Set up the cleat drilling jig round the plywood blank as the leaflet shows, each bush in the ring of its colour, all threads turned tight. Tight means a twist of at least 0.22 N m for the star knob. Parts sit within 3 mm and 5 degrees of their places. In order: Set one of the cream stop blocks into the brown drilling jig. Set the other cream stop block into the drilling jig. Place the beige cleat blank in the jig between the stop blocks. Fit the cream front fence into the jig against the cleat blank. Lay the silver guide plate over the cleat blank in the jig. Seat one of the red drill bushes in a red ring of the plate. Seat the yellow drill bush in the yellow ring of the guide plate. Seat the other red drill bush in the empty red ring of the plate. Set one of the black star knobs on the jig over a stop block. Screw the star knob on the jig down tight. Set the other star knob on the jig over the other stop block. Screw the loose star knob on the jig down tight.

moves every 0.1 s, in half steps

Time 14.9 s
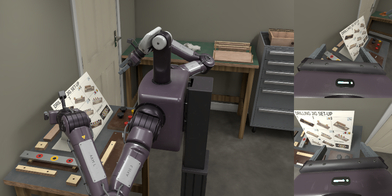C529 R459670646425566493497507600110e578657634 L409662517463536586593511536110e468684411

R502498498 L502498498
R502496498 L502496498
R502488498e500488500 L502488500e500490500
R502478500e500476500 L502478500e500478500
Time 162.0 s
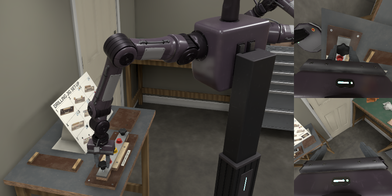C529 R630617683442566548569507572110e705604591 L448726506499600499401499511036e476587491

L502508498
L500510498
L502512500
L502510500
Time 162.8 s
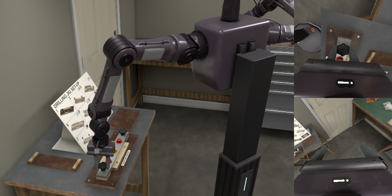C529 R630617683442566548569507572110e705604591 L448727506499600499401499511036e475588492

hold
hold
hold
hold
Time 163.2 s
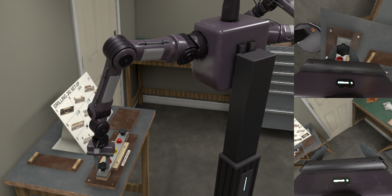C529 R630617683442566548569507572110e705604591 L448727506499600499401499511036e475588492

L500496500
L500498500
L502502502
L502506502
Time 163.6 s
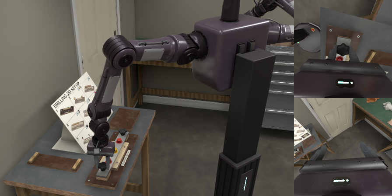C529 R630617683442566548569507572110e705604591 L448728506499600500401499511036e475588492

L500502500
L500500498
L499498496
L499498496
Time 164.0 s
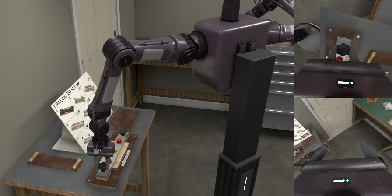C529 R630617683442566548569507572110e705604591 L448728506499600500401499511036e475589492

L499498494
L501498494
L501498496500500500500
L503498495
hold
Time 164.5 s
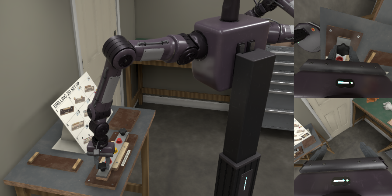C529 R630617683442566548569507572110e705604591 L448728506499600500401499512036e475589492

L504500497
L504500499
hold
L502498502
L502500500
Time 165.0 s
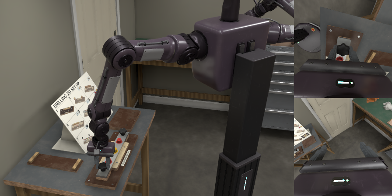C529 R630617683442566548569507572110e705604591 L448728506499600500401499511036e475589492

L500506498
L500510498
L502506498
hold
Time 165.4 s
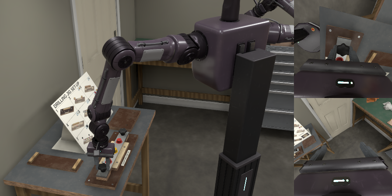C529 R630617683442566548569507572110e705604591 L448729506500600500401500512036e474590492

hold
hold
L501502496498538500500
L501502496498576500500
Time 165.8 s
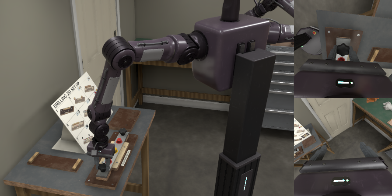C529 R630617683442566548569507572110e705604591 L448729506500600500403500522036e474590493

L501502496498592500500
L501502496498594500500
L501502496498592500500
L501502496498586502520
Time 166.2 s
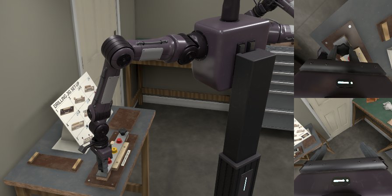C529 R630617683442566548569507572110e705604591 L448729506500600500446500584036e473589494

L501502496498554502500
L501502496498520500500
hold
hold
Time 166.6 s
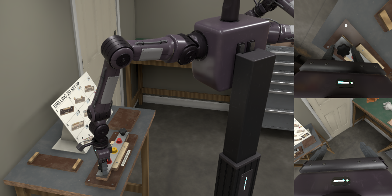C529 R630617683442566548569507572110e705604591 L448730506500600500460500592056e473589495

hold
L508496499
L534492494
L558490484
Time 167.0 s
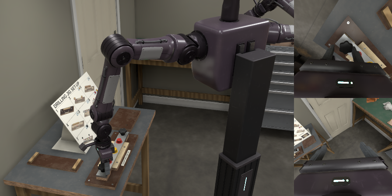C529 R630617683442566548569507572110e705604591 L452729505499600500460500592057e473588494

L553492467
L535494444
L497496434
L466498441500500502500
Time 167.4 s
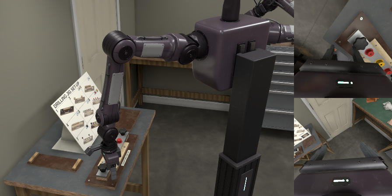C529 R631617683442566548569507572110e705604591 L457728495500600500460500592056e474585494

L437498464
L434500495
L448500527
L472500549
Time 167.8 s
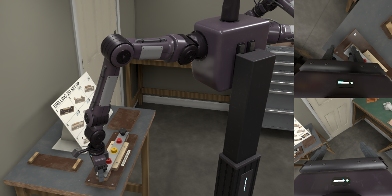C529 R630617683442566549569507572110e705604591 L445728495499600500460500592056e473587495

L507498558
L537498553
L566498534e507492493
L574498504
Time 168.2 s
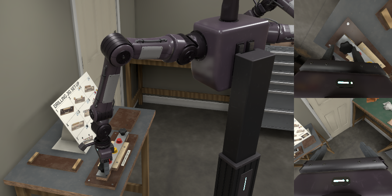C529 R629617683442566548569507572110e705604591 L450728505499600500460500592057e474587494

L558498472
L537498443
L498498436
L466500443
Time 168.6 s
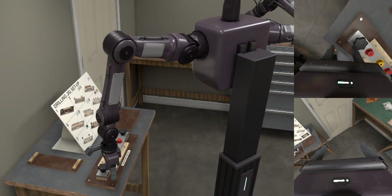C529 R631617683442566548569507572110e705604591 L457728495500600500460500592056e474585494

L440500467
L434500495
L450500527
L472498549
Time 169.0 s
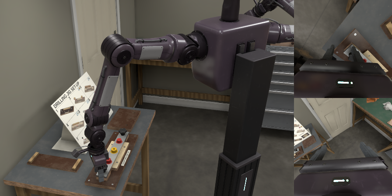C529 R630617683442566549569507572110e705604591 L445728495499600500460500592056e473587494

L505498558
L537498555
L566500534
L572498504
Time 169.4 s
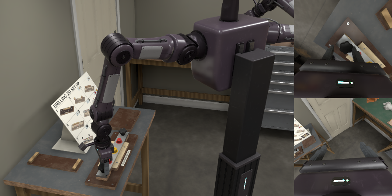C529 R629617683442566548569507572110e705604591 L450728505499600500460500592057e473587494

L558498472
L537498443
L497498434
L466500443
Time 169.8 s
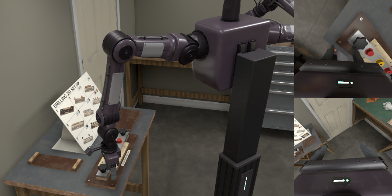C529 R631617683442566548569507572110e705604591 L457728495500600500460500592056e474585494

L438500466
L437500496
L450498527
L472498549
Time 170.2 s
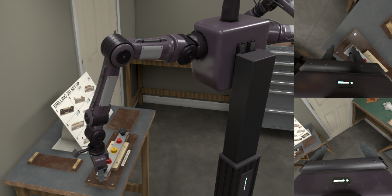C529 R630617683442566549569507572110e705604591 L445728495500600500460500592056e473587495

L505498558
L537498553
L566500534
L574498504e509488492
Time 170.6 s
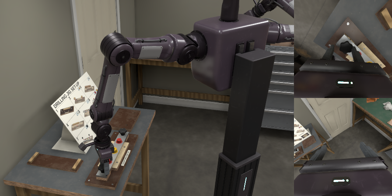C529 R630617683442566548569507572110e705604591 L452728505499600500460499592057e473587495

L558498472
L535498444
L497498434
L466500441
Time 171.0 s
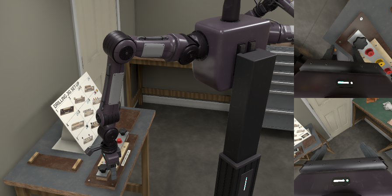C529 R631617683442566548569507572110e705604591 L457728495500600500460500592056e474585494

L438500466
L434500495500496500500
L441498524500484500500
L459498547500470500500
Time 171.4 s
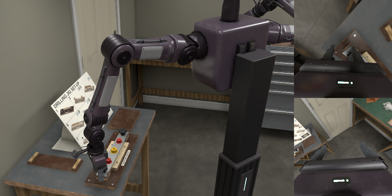C529 R630617683442566549569507572110e705604591 L445728494500600500456500590056e473588494

L502498561500464500500
L537498563500458502500
L533498539500436502500
L514498510500410500500
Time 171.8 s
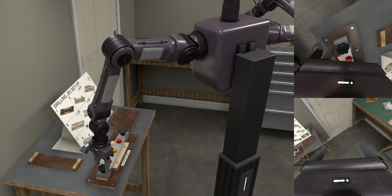C529 R630617683442566548569507572110e705604591 L448728506499600500421499561056e474588494

L504500497500400500500
L500500498500408500500
L502500498500444500500
hold
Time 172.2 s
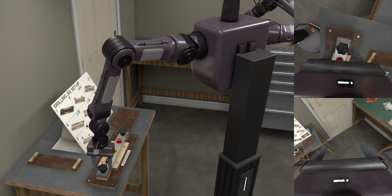C529 R630617683442566548569507572110e705604591 L448728506499600499401499511056e474589493

hold
L502498500500500500469
hold
hold
hold
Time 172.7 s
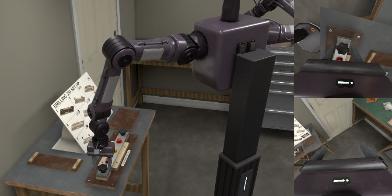C529 R630617683442566548569507572110e705604591 L448728506499600499401499511052e474589493

hold
hold
hold
hold
L502498500500536500500
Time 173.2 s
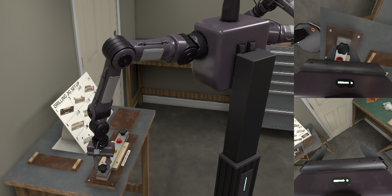C529 R630617683442566548569507572110e705604591 L448728506499600499401499515041e474589493

L502498500500570500500
L502498500500574500500
L502498500500566500500
L502498500500556500500
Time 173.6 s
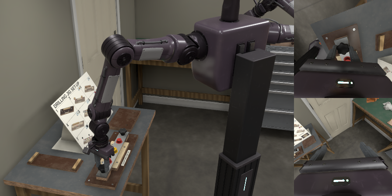C529 R630617683442566548569507572110e705604591 L448728506499600500422499563041e474588494

L502498500500548500500
L502498498500542500500
L502498498500538500500e502500498
L504498497500536500500
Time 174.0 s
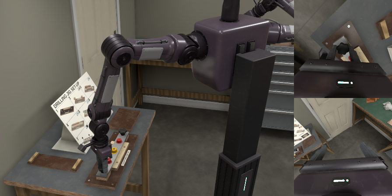C529 R630617683442566548569507572110e705604591 L448728506499600500446499584041e473588494

L504498497500536500500
L504498497500536500500
L504498497498536500500
L504498497498538500500
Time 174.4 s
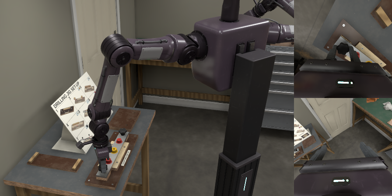C529 R630617683442566548569507572110e705604591 L448728506499600500470500595041e473588495

L504498497500536500500
L502498500500498500500
hold
hold
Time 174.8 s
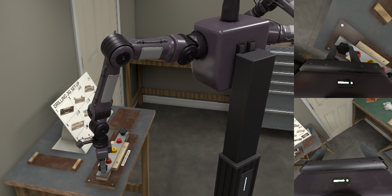C529 R630617683442566548569507572110e705604591 L448728506499600500474500597041e473588495

hold
hold
L502498498500512500500
L502498498500522500500
L502498498500520500500
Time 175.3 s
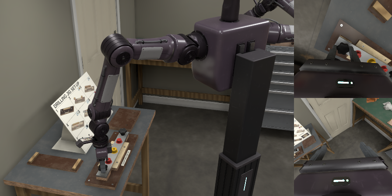C529 R630617683442566548569507572110e705604591 L448728506499600500478500598041e473588495

hold
hold
L502498498500504500511
hold
hold
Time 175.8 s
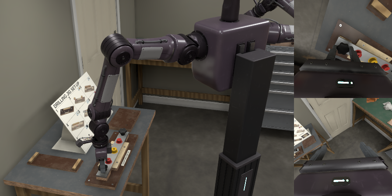C529 R630617683442566548569507572110e705604591 L448728506499600500483500599041e473588495

hold
hold
hold
L502496500500502502508
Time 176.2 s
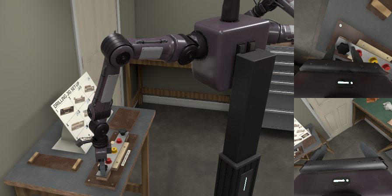C529 R630617683442566548569507572110e705604591 L448728506499600500485500599052e473588495

L502478500501500504500
L504454497499500506500
L510434496496500515500
L517422495496500523500
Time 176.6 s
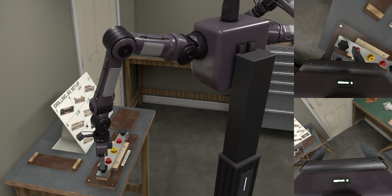C529 R630617683442566548569507572110e705604591 L448720506493600499485500599060e476579494

L539422490497500529500
L558430484497500531500
L568448481497500529500
L568466481496500525500e528470495
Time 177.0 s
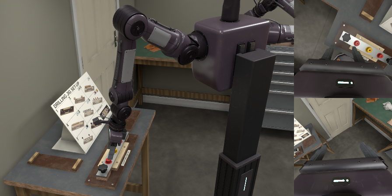C529 R630617683442566549569507572110e705604591 L459705503471596496485500599060e485563494

L560478484495500521500
L546484486497500517500
L533490489498500511500
L523494492499500506500
